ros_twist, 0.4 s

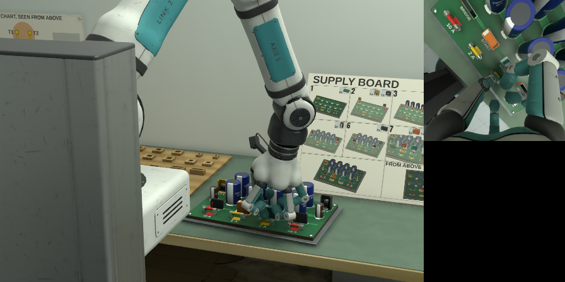R 485 -143 40, 13 25 -96, -7 -96 -26, 20, tips 0 0 147, 25 -8 108, 16 22 108, -16 22 108, -26 -8 108. Base. Camera -782 -509 607, 89 34 -30, 35 -94 -1

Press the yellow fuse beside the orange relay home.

twist: {linear: {x: -0.001, y: 0.009, z: 0.047}, angular: {x: 0.00, y: 0.00, z: 0.00}}
gripper: {position: 0.020}
thumb: {thumb_x: 0.000, thumb_y: 0.001, thumb_z: 0.001}
index: {index_x: 0.000, index_y: 0.000, index_z: 0.000}
middle: {middle_x: 0.000, middle_y: 0.000, middle_z: 0.000}
ring: {ring_x: 0.000, ring_y: 0.000, ring_z: 0.000}
little: {little_x: 0.000, little_y: 0.000, little_z: 0.000}
cmd_vel: {linear: {x: 0.000, y: 0.000}, angular: {z: 0.000}}
